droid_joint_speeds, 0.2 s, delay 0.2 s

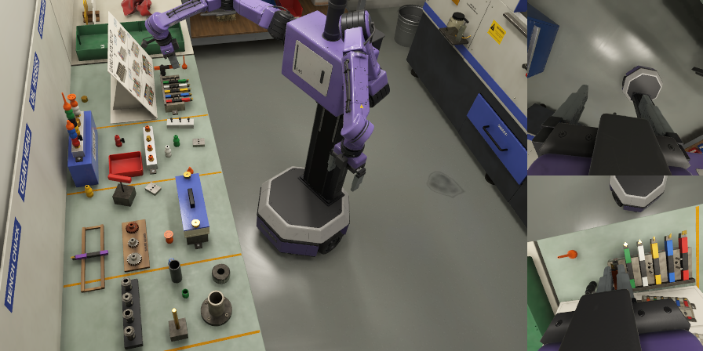R joints 117 82 58 84 -37 -122 -111, 420 -529 113, -24 12 -96, 44 90 0, 11. L joints 161 -14 -42 116 46 -72 -32, 380 430 246, 0 0 -100, 0 -100 0, 94. Torso joints 773. Base. Camera 1219 957 1351, -44 -47 -76, -78 63 6

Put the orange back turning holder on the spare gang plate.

[0.00, 0.00, 0.00, 0.00, 0.00, 0.00, 0.00, 1.00, 0.00, 0.00, 0.00, 0.00, 0.00, 0.00, 0.00, 0.00, 0.000, 0.000, 0.000, 0.00]
